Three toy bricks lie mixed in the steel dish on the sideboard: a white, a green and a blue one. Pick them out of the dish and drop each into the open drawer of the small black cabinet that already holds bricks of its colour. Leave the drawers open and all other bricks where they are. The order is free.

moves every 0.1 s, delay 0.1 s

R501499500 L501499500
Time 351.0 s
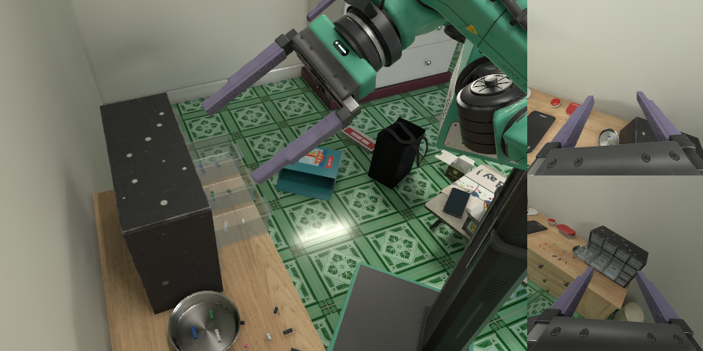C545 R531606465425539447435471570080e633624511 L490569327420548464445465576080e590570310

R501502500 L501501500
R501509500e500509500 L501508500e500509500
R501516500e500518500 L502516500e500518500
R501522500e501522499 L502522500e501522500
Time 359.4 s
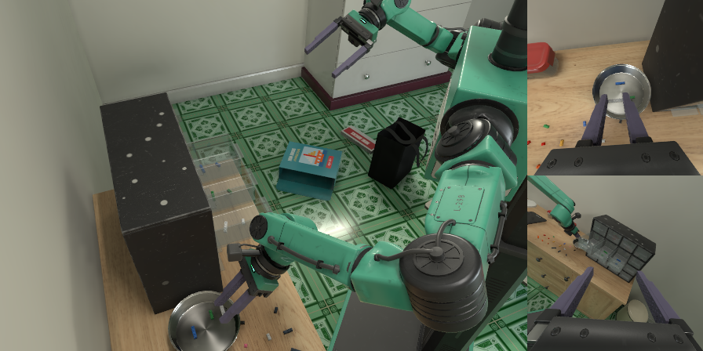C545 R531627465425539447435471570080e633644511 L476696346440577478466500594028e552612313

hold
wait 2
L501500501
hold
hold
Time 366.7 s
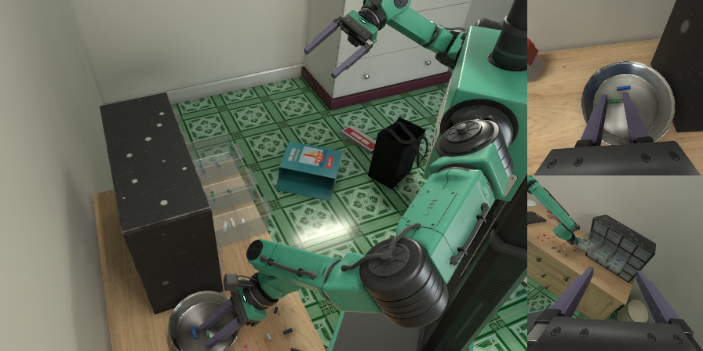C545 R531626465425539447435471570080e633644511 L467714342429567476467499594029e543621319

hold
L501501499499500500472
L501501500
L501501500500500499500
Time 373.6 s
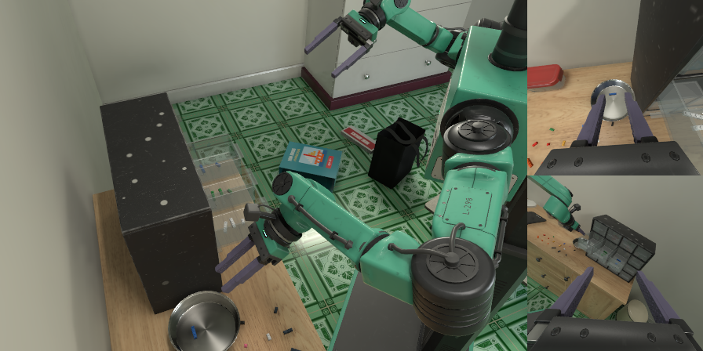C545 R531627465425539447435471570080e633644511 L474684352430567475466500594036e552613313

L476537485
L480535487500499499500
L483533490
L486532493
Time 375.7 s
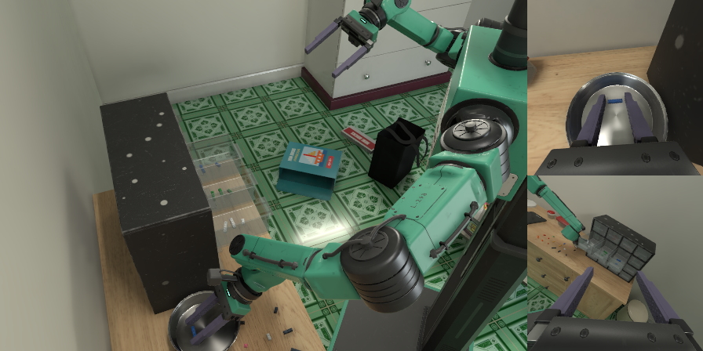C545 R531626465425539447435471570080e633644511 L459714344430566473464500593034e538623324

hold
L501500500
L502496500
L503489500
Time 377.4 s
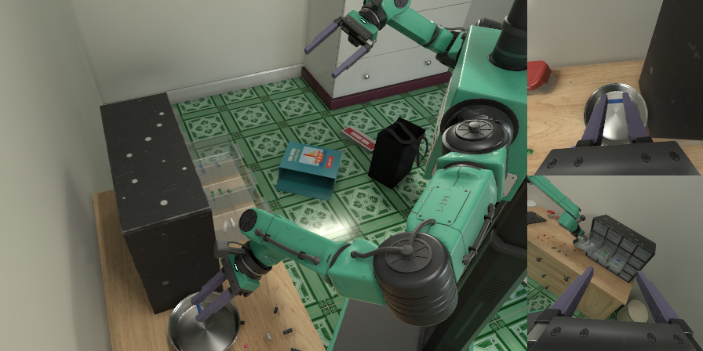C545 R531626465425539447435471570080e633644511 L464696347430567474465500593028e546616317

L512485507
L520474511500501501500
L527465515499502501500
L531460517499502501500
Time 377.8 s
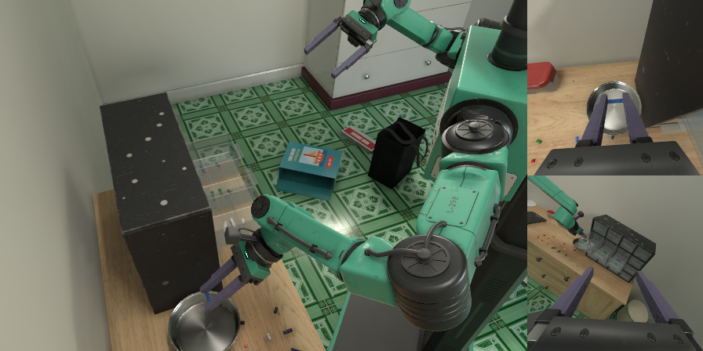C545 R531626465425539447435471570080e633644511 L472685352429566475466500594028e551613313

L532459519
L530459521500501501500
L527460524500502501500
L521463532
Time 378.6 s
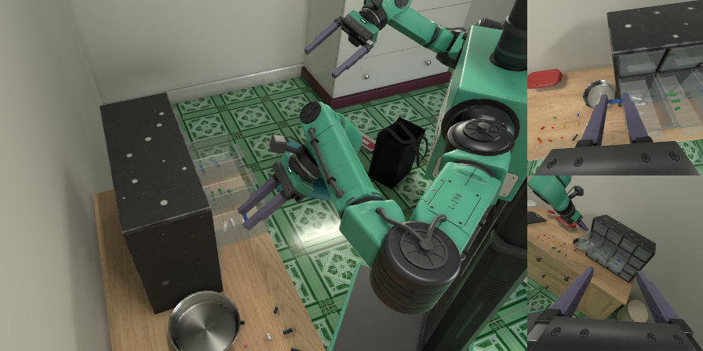C545 R531627465425540447435471570080e633644511 L487657380429566476469500595028e538612323

L483494551501499499500e460500549
L481497550501499499500e468502550
L481497550501499499500e474500551
L480497550502499499500
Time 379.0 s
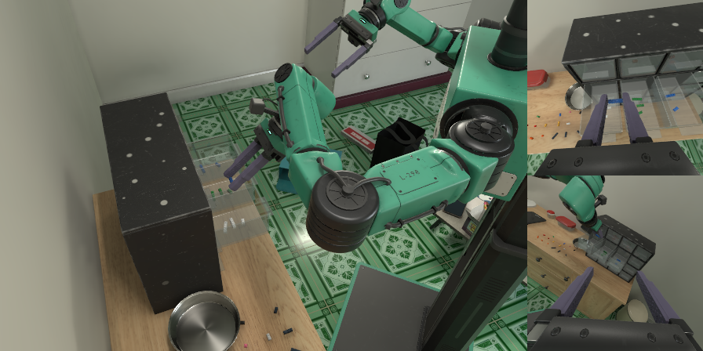C545 R531626465425539447435471570080e633644511 L478655403431568475466501594028e523612346

L480498550502500499500
Re500500500 L480498550501500499500e492493551
L480499548501500499500e496491551
L481507542502500499500
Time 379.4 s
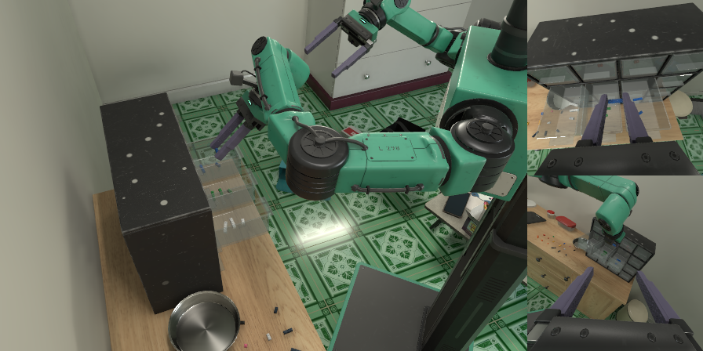C545 R531627465425539447435471570080e634644511 L469655425434570474464501593028e519609369

L484519533502500499500
L488529518502500499500
L493535505502501499500
L495537498502501499500
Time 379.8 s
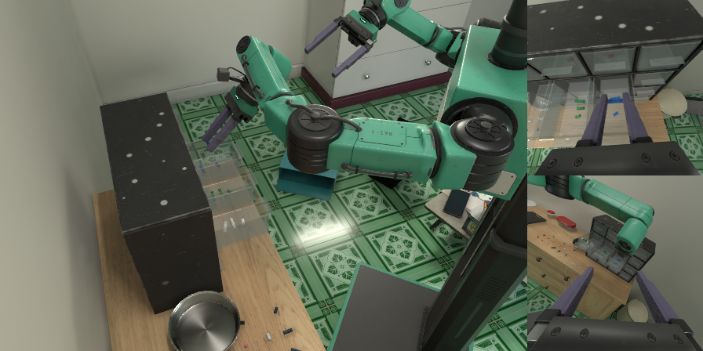C545 R531627466425539447435471570080e634644511 L464668435435572475464501593028e520614380

L496534496
L498525497501500499500
L499516498501500499510
L500507499501501500508
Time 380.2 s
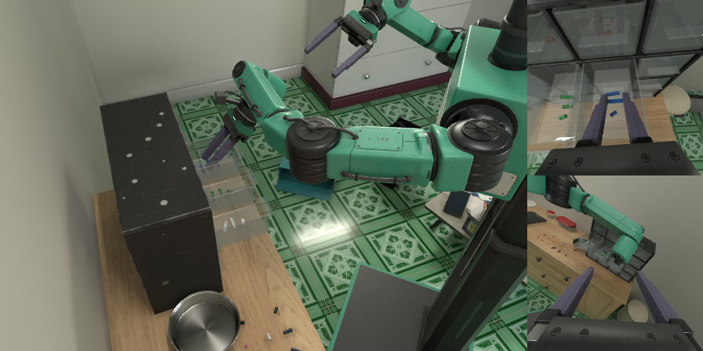C545 R531627465425539447435471570080e634644511 L463678434436573475464500593028e520620381

hold
L501500498500500500500
hold
hold
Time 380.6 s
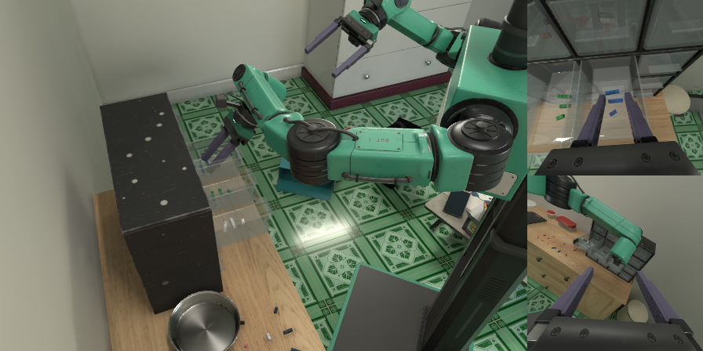C545 R531627465425539447435471570080e634644511 L463678434436573476464500593036e520620380

L501492499
L502482500500500500500
L504469500500500501500
L506460500499500502507
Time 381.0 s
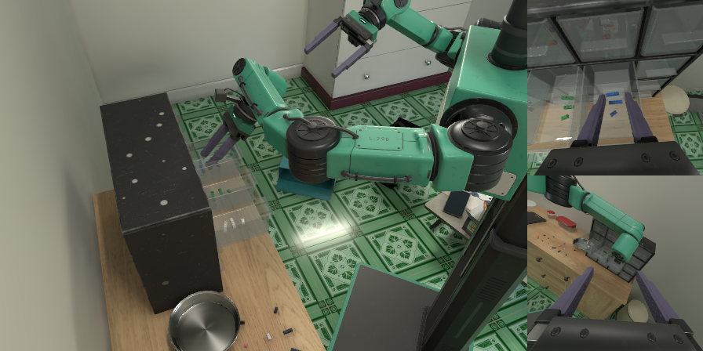C545 R531627465425539447435471570080e634644511 L464669435435572476465500593036e520617379

L509457499499500502500
L514459497499501503527
L523465493498503505500e499480489
L531472490498504505511e500477486
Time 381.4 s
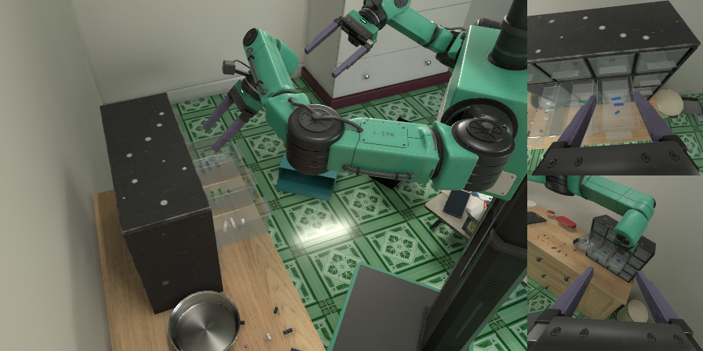C545 R531627466425539447435471570080e634644511 L470654434431568476467499594069e519608376

L528481490498503504500e501480490
L520488493498502503500e502484496
L510495496
hold
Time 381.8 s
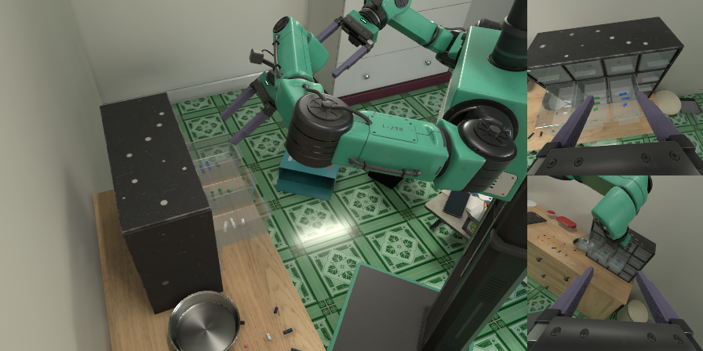C545 R531626465425539447435471570080e633644512 L479648431427564478471500596080e520601372

hold
hold
hold
hold
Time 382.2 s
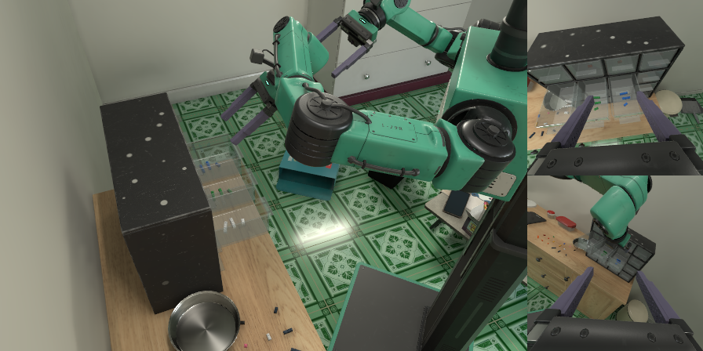C545 R531626465425539447435471570080e633644512 L479648431427565478471500596080e520601372

L501499498
hold
hold
hold
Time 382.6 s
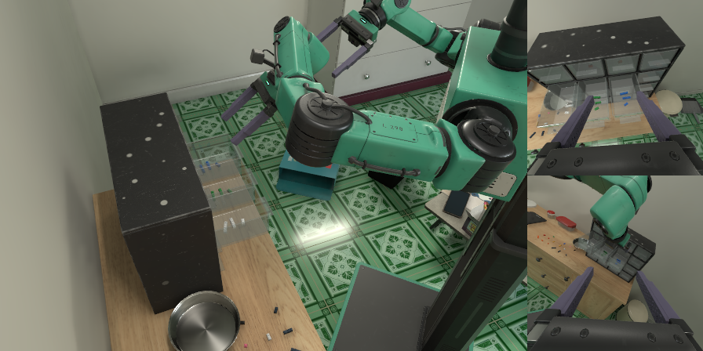C545 R531627465425539447435471570080e633644512 L479648431427565478471500596080e520601372

hold
hold
hold
hold
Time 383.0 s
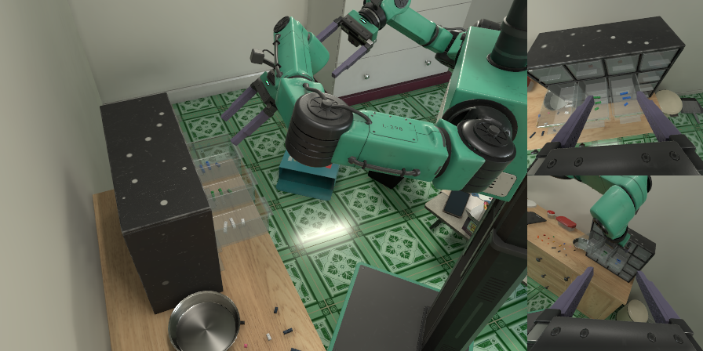C545 R531627465425539447435471570080e633644512 L478648431427565478471500596080e520601372

done
